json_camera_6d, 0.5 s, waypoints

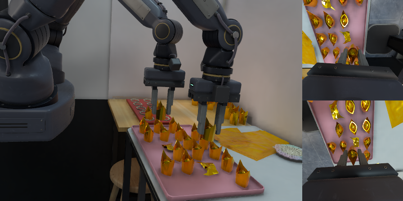R 141 69 642, -8 97 24, 98 3 20, 31. L 30 28 774, -7 97 23, -99 -4 -15, 32. Base. Camera 322, 8 -97 -24
{"right": {"position": [0.141, 0.069, 0.642], "rotation": [-0.188, -0.246, 0.951, 0.979, 0.028, 0.201], "gripper": 0.031}, "left": {"position": [0.030, 0.028, 0.774], "rotation": [0.141, 0.242, -0.960, -0.987, -0.035, -0.154], "gripper": 0.032}, "base": [0.000, 0.000, 0.000]}

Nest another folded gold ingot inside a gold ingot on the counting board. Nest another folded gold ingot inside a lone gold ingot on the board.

{"right": {"position": [0.078, 0.024, 0.801], "rotation": [-0.215, -0.249, 0.944, 0.974, 0.022, 0.227], "gripper": 0.031}, "left": {"position": [0.028, -0.020, 0.968], "rotation": [0.197, 0.245, -0.949, -0.978, -0.024, -0.209], "gripper": 0.031}, "base": [0.000, 0.000, 0.000]}
